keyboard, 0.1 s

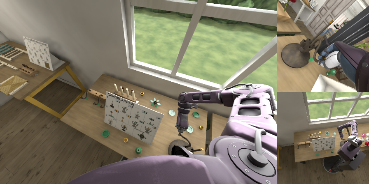R 258 638 163, -9 97 -22, -12 -23 -97, 2, tips 13 32 104, 20 46 106, 6 46 105, -8 36 47, -18 35 43. Base. Camera 838, 0 82 57, 100 0 0

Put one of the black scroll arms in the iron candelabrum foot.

> f2 j1 x2
